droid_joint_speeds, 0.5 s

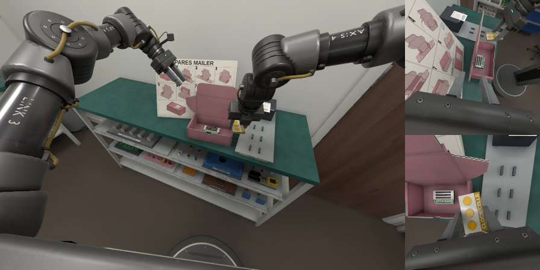R joints 123 13 -116 107 -62 5 1, 560 -92 119, 34 4 -94, 4 -100 -3, 48. L joints 114 14 -136 39 -27 84 -117, 700 165 229, -11 -66 -74, -98 18 -2, 35. Torso joints 587. Base. Head 6 46. Camera 130 9 484, 70 7 -71, 11 -99 0

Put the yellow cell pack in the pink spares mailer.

[-0.16, -0.70, -0.12, -0.86, -0.10, 0.03, 0.22, 0.60, 0.01, 0.00, 0.00, 0.01, -0.01, -0.01, 0.00, 0.69, 0.000, 0.000, 0.000, 0.000, 0.00, 0.00]
